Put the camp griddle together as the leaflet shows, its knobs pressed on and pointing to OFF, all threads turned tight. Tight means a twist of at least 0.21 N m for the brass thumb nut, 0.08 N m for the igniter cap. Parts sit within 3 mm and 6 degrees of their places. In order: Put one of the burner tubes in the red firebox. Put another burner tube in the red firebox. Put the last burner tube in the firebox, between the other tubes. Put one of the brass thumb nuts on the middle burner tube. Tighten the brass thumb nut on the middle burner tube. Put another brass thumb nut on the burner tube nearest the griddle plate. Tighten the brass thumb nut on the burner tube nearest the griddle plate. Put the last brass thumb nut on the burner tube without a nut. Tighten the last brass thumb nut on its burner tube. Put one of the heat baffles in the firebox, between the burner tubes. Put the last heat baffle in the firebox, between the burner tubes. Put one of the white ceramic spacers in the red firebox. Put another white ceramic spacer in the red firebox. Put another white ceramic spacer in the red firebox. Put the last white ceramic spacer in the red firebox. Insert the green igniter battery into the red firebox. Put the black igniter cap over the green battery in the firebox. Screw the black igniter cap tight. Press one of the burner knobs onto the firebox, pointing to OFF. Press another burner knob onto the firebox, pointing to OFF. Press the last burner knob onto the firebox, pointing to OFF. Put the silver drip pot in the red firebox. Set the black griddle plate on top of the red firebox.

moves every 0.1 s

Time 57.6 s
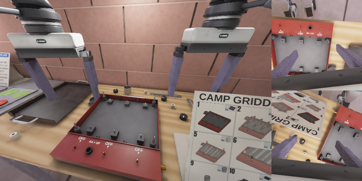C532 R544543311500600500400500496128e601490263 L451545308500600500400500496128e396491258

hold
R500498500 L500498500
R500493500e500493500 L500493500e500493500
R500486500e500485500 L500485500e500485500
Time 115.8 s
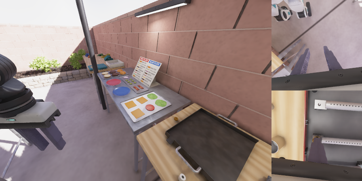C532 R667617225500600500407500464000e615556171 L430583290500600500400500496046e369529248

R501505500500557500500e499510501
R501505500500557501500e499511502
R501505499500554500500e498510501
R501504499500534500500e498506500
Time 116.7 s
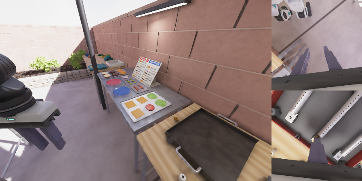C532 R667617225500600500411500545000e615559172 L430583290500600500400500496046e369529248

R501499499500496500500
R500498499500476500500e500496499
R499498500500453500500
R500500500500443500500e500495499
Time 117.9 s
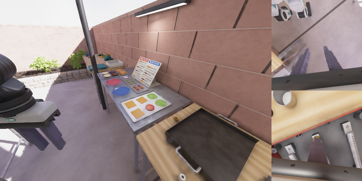C532 R667617225500600500512500401000e615552171 L430583290500600500400500496046e369529248

R500500500500441500500e500498500
R500500500500441500500
R500500500500441500500e500494499
R500500500500441500500e500496499
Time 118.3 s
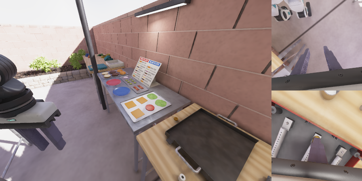C532 R667617225500600500585500447000e615550171 L430583290500600500400500496046e369529248

R500500500500441500500e500499500
R500500500500441500500
R500500500500441500500e500498500
R500500500500441500500
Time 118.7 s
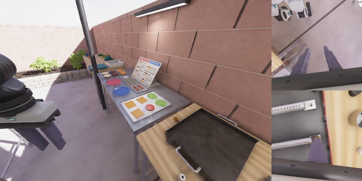C532 R667617225500600500594500533000e615549171 L430583290500600500400500496046e369529248

R500500500500441500500e500499500
R500500500500440500500
R500500500500440500500e500498500
R500500500500441500500
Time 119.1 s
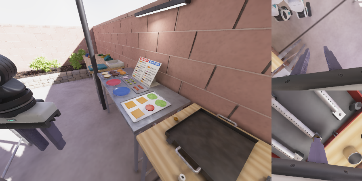C532 R667617225500600500533500595000e615548170 L430583290500600500400500496046e369529248

R500501500500442500500e500499500
R500501500500441500500
R500500500500445500500e500499500
R500502500500466500500
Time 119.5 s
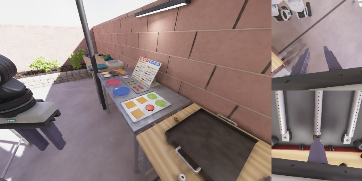C532 R667617225500600501449499586000e615547170 L430583290500600500400500496046e369529248

R500505500500492500500
R500504500500523500500
R500504499499547500500e500503500
R500505499500558500500e500504500
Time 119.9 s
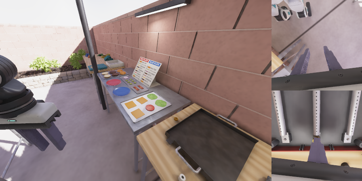C532 R667618225500600500472500596000e616548171 L430583290500600500400500496046e369529248

R500504499500560500500e499504499
R501505499500561500500e500504500
R500505499500561501500e500506501
R500504499500560500500e499506500
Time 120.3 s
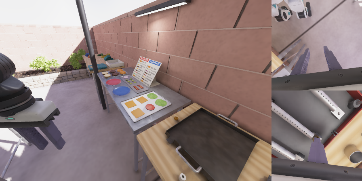C532 R667617225500600500557500582000e616549171 L430583290500600500400500496046e369529248

R500504499500560500500e499503499
R500504499500561500500e499504499
R500504499500561500500e499506500
R500505499500560500500e499506500
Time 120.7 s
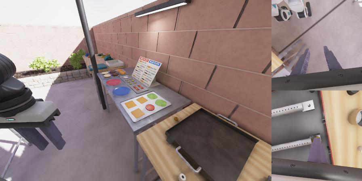C532 R667617225500600500600500507000e616551171 L430583290500600500400500496046e369529248

R500505499500560500500e499506500
R500505499500561501500e499504499
R500505499500561501500e499506500
R500504499500561500500e498507499
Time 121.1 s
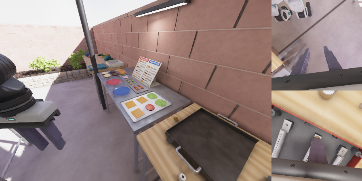C532 R668617225500600500568500426000e616552171 L430583290500600500400500496046e369529248

R499504499500561500500e498506499
R499504499500560500500e499506500
R499505499500560501500e499505500
R499505499500560501500e499506500
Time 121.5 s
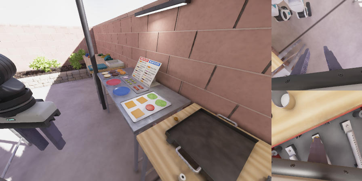C532 R668617225500600500485500401000e615554171 L430583290500600500400500496046e369529248

R499505499500561500500e499509501
R499504499500561500500e498509500
R499504500500560501500e499509501
R500505500500560501500e500501500
